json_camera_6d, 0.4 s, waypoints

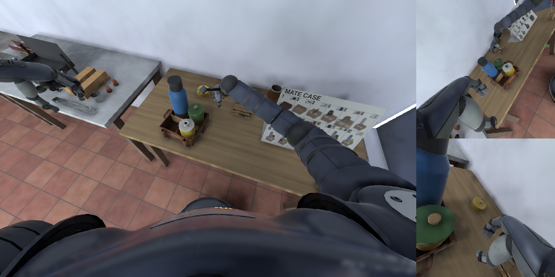R 52 -197 756, 0 50 87, -15 -86 49, 36, tips 15 21 125, 23 72 125, 6 72 125, -10 40 66, -21 39 60. L -422 -111 415, 1 50 87, -71 61 -35, 56, tips 15 -11 125, 24 -82 125, 6 -82 125, -10 -40 66, -21 -40 59. Base. Head -5 60. Camera 705, 0 -50 -87
{"right": {"position": [0.052, -0.197, 0.756], "rotation": [-0.989, 0.127, -0.075, -0.147, -0.858, 0.492], "gripper": 0.036, "thumb": [0.015, 0.021, 0.125], "index": [0.023, 0.072, 0.125], "middle": [0.006, 0.072, 0.125], "ring": [-0.010, 0.040, 0.066], "little": [-0.021, 0.039, 0.060]}, "left": {"position": [-0.422, -0.111, 0.415], "rotation": [0.704, 0.612, -0.361, -0.710, 0.612, -0.347], "gripper": 0.056, "thumb": [0.015, -0.011, 0.125], "index": [0.024, -0.082, 0.125], "middle": [0.006, -0.082, 0.125], "ring": [-0.010, -0.040, 0.066], "little": [-0.021, -0.040, 0.059]}, "base": [0.000, 0.000, 0.000], "head": [-0.085, 1.047]}

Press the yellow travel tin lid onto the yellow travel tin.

{"right": {"position": [0.150, -0.204, 0.804], "rotation": [-1.000, 0.008, 0.001, -0.007, -0.868, 0.496], "gripper": 0.035, "thumb": [0.015, 0.021, 0.125], "index": [0.023, 0.072, 0.125], "middle": [0.006, 0.072, 0.125], "ring": [-0.010, 0.040, 0.066], "little": [-0.021, 0.039, 0.060]}, "left": {"position": [-0.422, -0.111, 0.415], "rotation": [0.704, 0.612, -0.360, -0.710, 0.612, -0.348], "gripper": 0.056, "thumb": [0.016, -0.011, 0.125], "index": [0.024, -0.082, 0.125], "middle": [0.006, -0.082, 0.125], "ring": [-0.010, -0.040, 0.066], "little": [-0.021, -0.040, 0.059]}, "base": [0.000, 0.000, 0.000], "head": [-0.085, 1.047]}
